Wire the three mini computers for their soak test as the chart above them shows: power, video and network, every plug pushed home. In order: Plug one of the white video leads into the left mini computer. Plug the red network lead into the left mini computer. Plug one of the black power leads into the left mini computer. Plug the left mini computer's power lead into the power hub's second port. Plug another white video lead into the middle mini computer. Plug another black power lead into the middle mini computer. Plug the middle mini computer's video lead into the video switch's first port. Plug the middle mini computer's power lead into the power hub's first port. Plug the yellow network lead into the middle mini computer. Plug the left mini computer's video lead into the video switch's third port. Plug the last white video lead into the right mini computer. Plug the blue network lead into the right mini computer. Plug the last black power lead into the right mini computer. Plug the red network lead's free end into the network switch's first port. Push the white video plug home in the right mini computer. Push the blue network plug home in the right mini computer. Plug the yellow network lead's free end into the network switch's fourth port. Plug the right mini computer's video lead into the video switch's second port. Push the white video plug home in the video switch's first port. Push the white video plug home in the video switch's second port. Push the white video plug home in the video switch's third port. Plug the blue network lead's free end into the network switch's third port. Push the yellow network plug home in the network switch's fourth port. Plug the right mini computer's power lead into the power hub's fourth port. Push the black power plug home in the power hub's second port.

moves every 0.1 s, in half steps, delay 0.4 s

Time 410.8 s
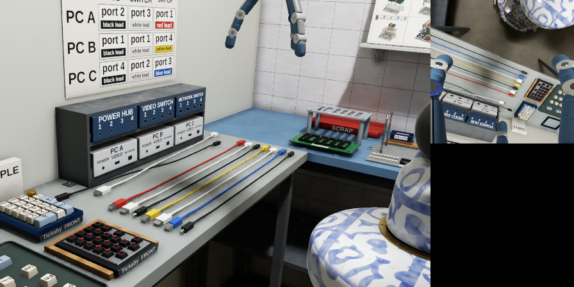C516 R524508448500600500440500420142t500418647i571541647m429541647e589447399

hold
R500498500t500506500i495497500m505497500
R500494500t500512500i490494500m510494500
R500492500i490494500m510494500
Rt500509499i491495499m509495499
Rt500506500i491495500m509495500
Rt500506500i490495500m510495500
Rt500506500i490494500m510494500
Rt500507500i490494500m510494500
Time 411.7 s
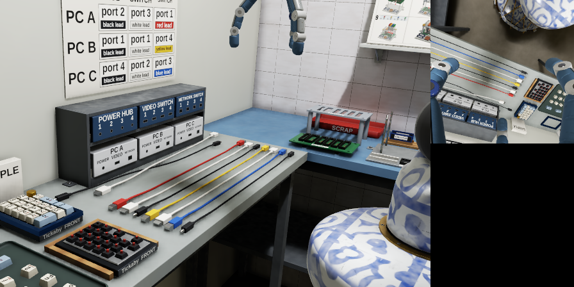C516 R524507448500600500440500420125t500430647i561535647m439535647e589447399

R500490500t500507500i490494500m510494500e500490500
R500474500t500508500i490494500m510494500e500474500
R500464500t500508500i490494500m510494500e500462500
R500468500t500509500i490494500m510494500e500464500
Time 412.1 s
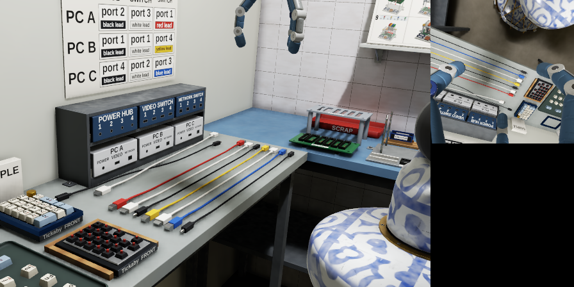C516 R524507448500600500440500420103t500437647i550529647m450529647e589447399

R500480500t500509500i489494500m511494500e500478500
Rt500509500i489494500m511494500
Rt500512500i489494500m511494500
Rt500512500i489494500m511494500
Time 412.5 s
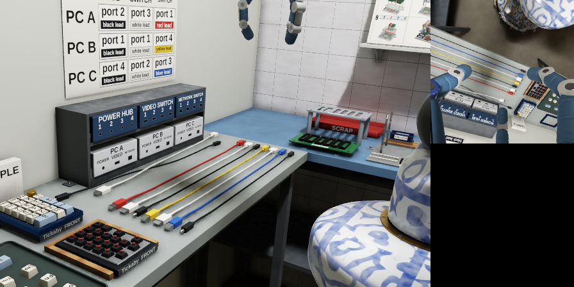C516 R524502448500600500440500420079t500447647i538522647m462522647e589441399

Rt500512500i495497500m505497500
Rt500512500i495497500m505497500
Rt500512500i497498500m503498500 B500499500
Rt500502500i496497499m504497499 B503493502
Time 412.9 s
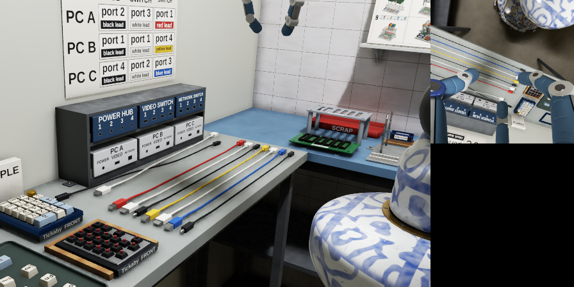C516 R524500448500600500440500420052t500459647i526515647m474515647e589440399

Rt500504498i491495497m509495497 B509481505
R501500506t500504500i499500500m501500500 B516468508
Rt500505499i497499499m503499499 B521458511
Rt500500501i504502501m496502501 B524450513
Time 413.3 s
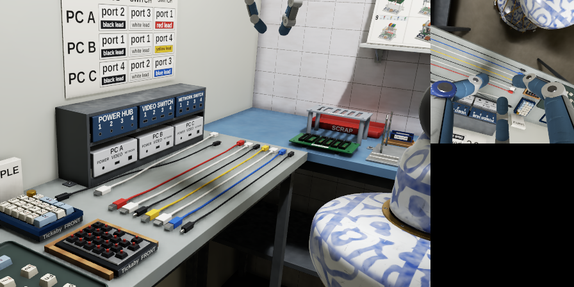C516 R524500448500600500440500420033t500474647i520512647m480512647e589440400

R500500500t500499500i501500500m499500500 B527445514
Rt500501501i503501501m497501501 B527445514
Rt500502500 B525449513
B521456511
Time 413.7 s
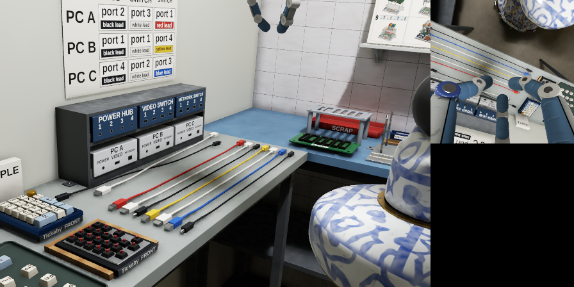C516 R525500459500600500441500419025t500477646i516510646m484510646e591440412

B516467509
B510479505
hold
hold
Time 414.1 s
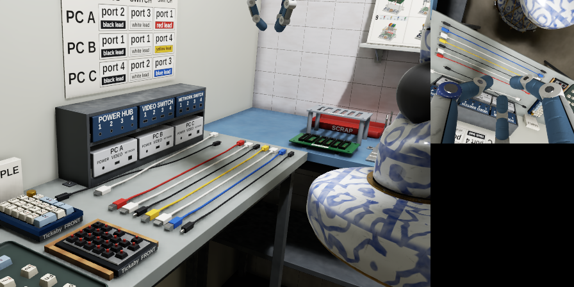C516 R527500481500600500445500417027t500477647i518510646m482510646e595440436

hold
hold
hold
hold
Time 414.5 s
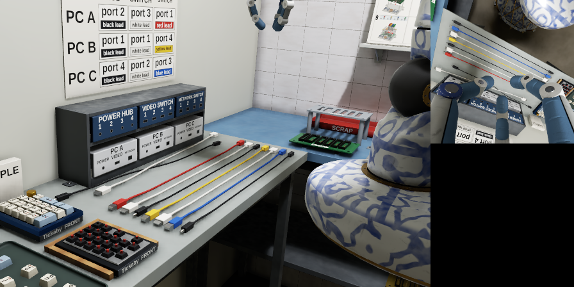C516 R527500490500600500446500416028t500478646i519511647m481511647e596440447

hold
R500500503500502500500
R500504507504506501500
R495508516509512502500
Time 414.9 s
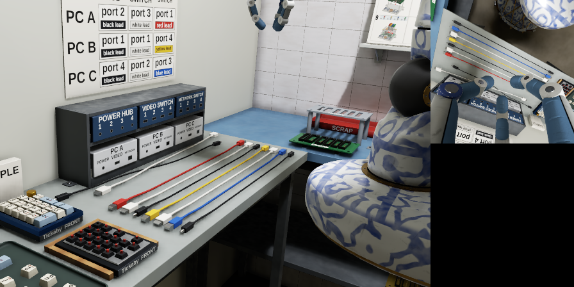C516 R527500490500600500446500416028t500478646i519511647m481511647e596440447

R494512525513520502500
R489514534518528503500
R487518543524534505500
R484518551528538509500
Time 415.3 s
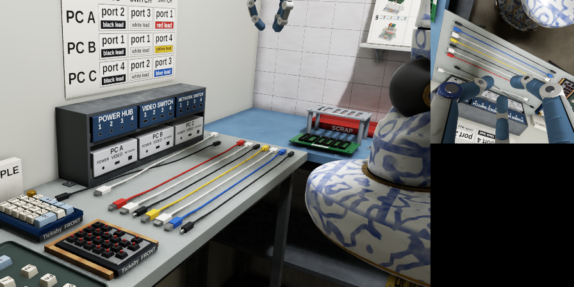C516 R527501491500600502444501417028t500478646i519511647m481511647e596440447

R481518558532542514500
R476516562536546519500
R469514564538546526500
R463510562536544535500
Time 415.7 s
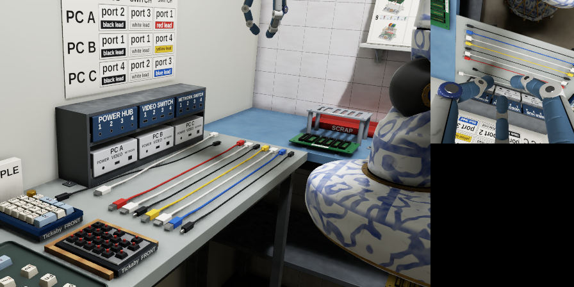C516 R524505501498598518425511435028t500478646i519511647m481511647e594440446

R457508557534540541500
R447506550531536548500
R437504537526530555500
R432506524520524560500
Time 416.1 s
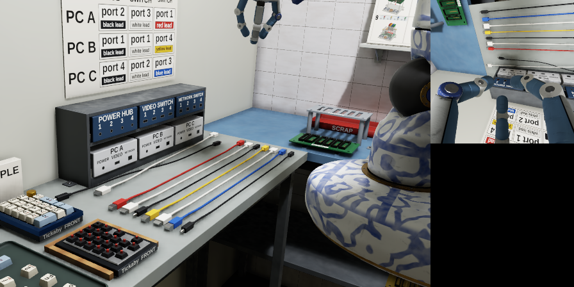C516 R518508515492590543406508466028t500478646i519511647m481511647e591440446

R426510505509516564500
R422516484496508565500
R424522465486502562500
R427530445474496558500
